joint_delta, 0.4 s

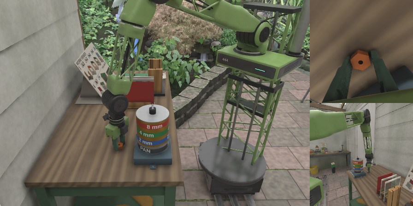R joints 8 65 97 0 19 -118, 886 -113 786, 0 0 -100, -94 -35 0, 39. Torso joints 816. Base. Camera 1316 622 1499, -57 -65 -50, -75 66 0

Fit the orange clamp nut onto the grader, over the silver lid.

R500500500500500500461 B500500500
